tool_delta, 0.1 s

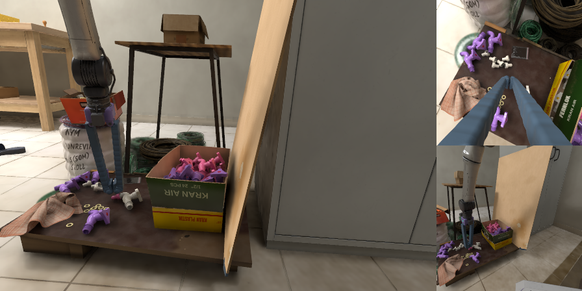R -366 407 788, -3 98 21, 97 -2 22, 0. Camera 560, 1 29 96, 100 -4 0

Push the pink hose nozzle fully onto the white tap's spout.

R490500504500500500500
